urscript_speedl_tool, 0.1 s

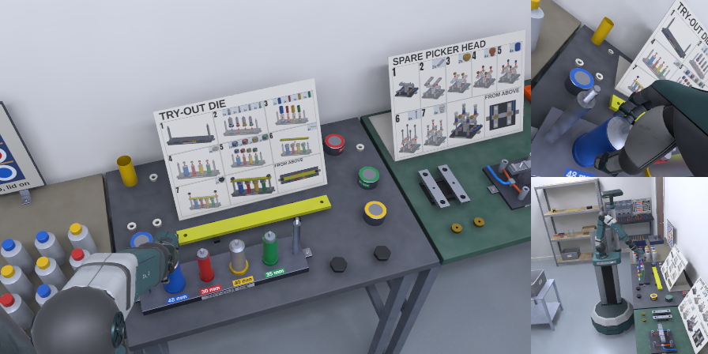R -236 1056 609, -1 100 0, 3 0 100, 53, tips 15 12 125, 21 80 126, 4 81 125. Base. Camera 1166, -1 77 63, 100 1 0

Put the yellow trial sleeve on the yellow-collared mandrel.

speedl(in_tool([0.000, 0.000, 0.000, 0.00, 0.00, 0.00]), a=5)
rq_move(106)
set_thumb([0.000, 0.000, 0.000])
set_index([0.000, 0.000, 0.000])
set_middle([0.000, 0.000, 0.000])
set_base([0.000, 0.000, 0.00])
